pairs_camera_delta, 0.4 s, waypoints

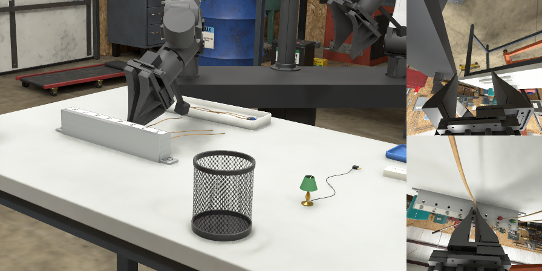R -130 -13 1250, -57 73 -38, 78 33 -53, 8. L 350 -209 1657, -64 76 12, 33 41 -85, 75. Camera 389, 3 -95 -30

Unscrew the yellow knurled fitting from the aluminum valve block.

R: position x=+0 y=+0 z=+0 rotation rx=+1.8 ry=-0.7 rz=+2.4 grip=-4
